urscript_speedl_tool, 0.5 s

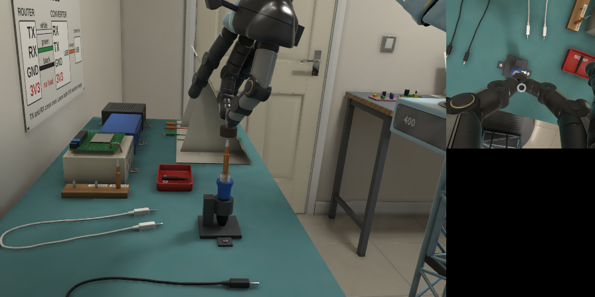R 22 122 573, -29 96 -3, -37 -8 92, 5, tips 0 -15 176, 30 95 177, 0 14 178, -30 95 177. Camera 1186, 2 31 95, 100 -6 0

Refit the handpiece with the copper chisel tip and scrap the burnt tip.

speedl(in_tool([-0.004, -0.004, 0.021, 0.00, 0.00, 0.00]), a=5)
rq_move(255)
set_thumb([0.000, 0.000, 0.000])
set_index([0.000, 0.000, 0.000])
set_middle([0.000, 0.000, 0.000])
set_ring([0.000, 0.000, 0.000])
